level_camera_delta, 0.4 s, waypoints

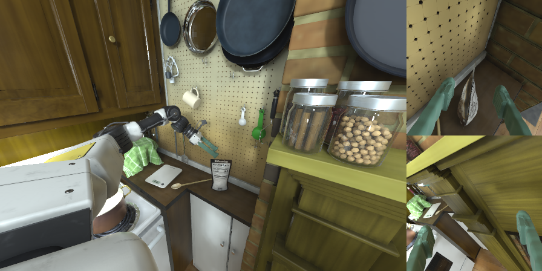R 462 234 -137, -12 31 94, 93 37 0, 124. L 66 375 705, 77 64 -4, -6 0 -100, 60. Camera 642, 0 37 93, 100 0 0

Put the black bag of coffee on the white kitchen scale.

R500500500 L533565498500500500500
